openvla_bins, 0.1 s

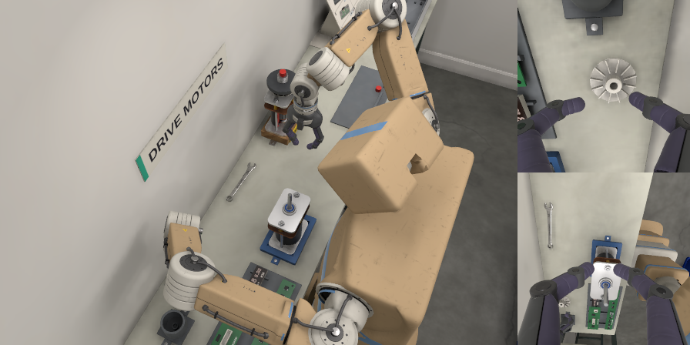R 121 -81 1340, 3 56 83, 92 30 -24, 23, tips 0 -20 146, 0 20 147. L -188 299 1400, 5 56 83, -89 -34 29, 50, tips 0 38 139, 0 -29 131. Base. Camera 1388, -4 -56 -83

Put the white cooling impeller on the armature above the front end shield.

128 128 128 128 128 128 46 128 128 128 128 128 128 126 129 133 128 128 128 77 128 127 129 128 128 128 128 128 128
